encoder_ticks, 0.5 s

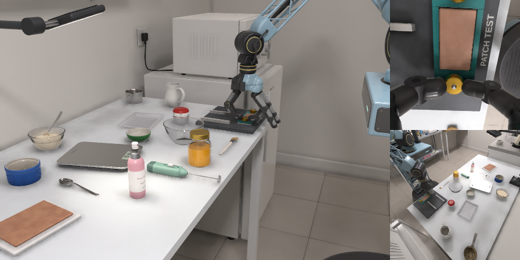R joints 69 57 56 122 108 -47 40, 550 -215 34, 0 0 -100, -100 7 0, 18, tips 0 -23 157, 30 111 168, 0 19 159, -30 113 166. Torso joints 482. Camera 264 1147 492, 32 -89 -34, -94 -34 0
2830,2692,2690,3441,3274,1515,2504,18,0,-23,157,30,111,168,0,19,159,-30,113,166,482

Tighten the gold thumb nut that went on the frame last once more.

2790,2649,2636,3441,3319,1568,2940,3,0,-13,152,30,105,172,0,-1,149,-30,98,175,482
